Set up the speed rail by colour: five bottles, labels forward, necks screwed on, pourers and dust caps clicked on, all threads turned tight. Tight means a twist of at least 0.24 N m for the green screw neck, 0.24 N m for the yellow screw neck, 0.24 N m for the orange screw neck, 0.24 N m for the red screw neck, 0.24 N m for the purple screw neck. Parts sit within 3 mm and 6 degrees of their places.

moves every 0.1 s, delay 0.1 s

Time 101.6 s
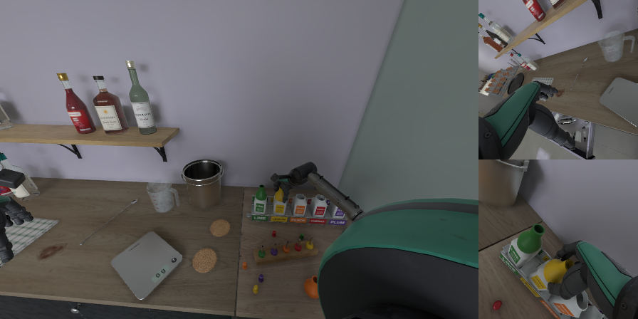C529 R542631398499600500497500600045t513517624i525577625m506577625r490540560l479540554e579591297 L369585313500600499558500418096t515512623i521394624m504394625r487393622l472396602e396586225 E464529

R499500500500553499500t505521496r500501497l500500498
R499500500500553499500
R499500500499554499500t509520496i497488498l500501499
R499500499499554499500
R498500500499554499500t515520497m499488497r500501499l500501499
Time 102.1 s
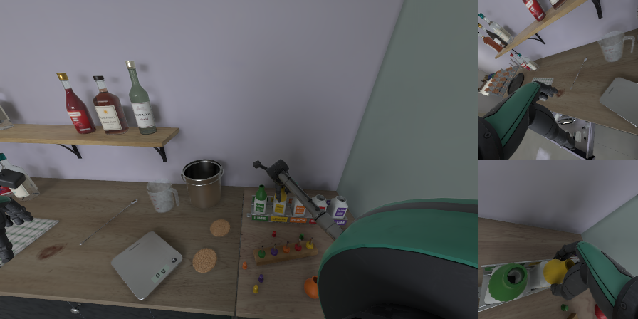C529 R542631399499600501579500562042t504518623i525576625m507575625r490541557l479540552e558597306 L369585313499600499558500418096t515512623i521394624m504394625r487393622l472396602e396586225 E464529

R497500501499552499500t521520497i497488498l500501499
R495499503500544500500m499493498l500501499
R494499505500534500500t514516498i499491498r499501499
R495499507500520500500
Rt516516498i498486498m500492499r500501499
